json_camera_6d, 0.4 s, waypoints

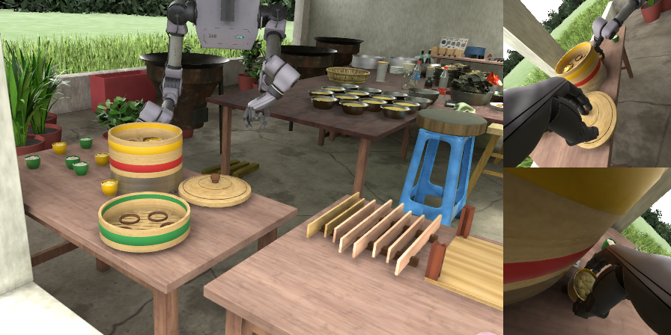R -510 -35 1946, -5 93 35, -74 20 -64, 57, tips 15 11 124, 24 83 125, 5 83 125, -11 40 66, -27 38 59. L 19 -159 1747, -5 93 36, 100 3 5, 32, tips 15 -23 125, 23 -70 125, 5 -70 125, -11 -40 66, -27 -38 59. Base. Camera 711, 5 -94 -35
{"right": {"position": [-0.510, -0.035, 1.946], "rotation": [0.672, 0.293, -0.680, -0.739, 0.201, -0.644], "gripper": 0.057, "thumb": [0.015, 0.011, 0.124], "index": [0.024, 0.083, 0.125], "middle": [0.005, 0.083, 0.125], "ring": [-0.011, 0.040, 0.066], "little": [-0.027, 0.038, 0.059]}, "left": {"position": [0.019, -0.159, 1.747], "rotation": [-0.038, -0.358, 0.933, 0.998, 0.034, 0.054], "gripper": 0.032, "thumb": [0.015, -0.023, 0.125], "index": [0.023, -0.070, 0.125], "middle": [0.005, -0.070, 0.125], "ring": [-0.011, -0.040, 0.066], "little": [-0.027, -0.038, 0.059]}, "base": [0.000, 0.000, 0.000]}

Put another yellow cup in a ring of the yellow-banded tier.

{"right": {"position": [-0.511, -0.033, 1.947], "rotation": [0.672, 0.292, -0.680, -0.739, 0.200, -0.644], "gripper": 0.039, "thumb": [0.017, 0.028, 0.122], "index": [0.024, 0.076, 0.125], "middle": [0.005, 0.076, 0.124], "ring": [-0.011, 0.040, 0.063], "little": [-0.027, 0.038, 0.057]}, "left": {"position": [0.019, -0.159, 1.747], "rotation": [-0.038, -0.358, 0.933, 0.998, 0.035, 0.054], "gripper": 0.032, "thumb": [0.015, -0.024, 0.125], "index": [0.023, -0.071, 0.126], "middle": [0.005, -0.070, 0.125], "ring": [-0.011, -0.040, 0.066], "little": [-0.027, -0.038, 0.059]}, "base": [0.000, 0.000, 0.000]}
